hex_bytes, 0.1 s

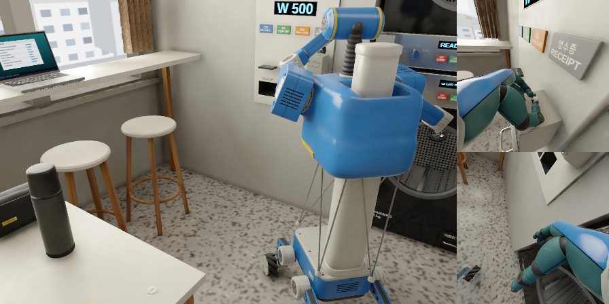R 668 602 1720, 3 98 -21, -16 21 96, 96, tips 15 -12 123, 21 106 124, 4 106 125. L 507 334 2059, 41 69 59, 82 0 -57, 10, tips 17 -29 106, 18 -64 108, 6 -45 65. Base. Camera 679, 0 42 91, 100 0 0

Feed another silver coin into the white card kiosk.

8008008008008008000008008008008008008008008008007EC7FE815800800800EF1800800800800800800800800800800800800
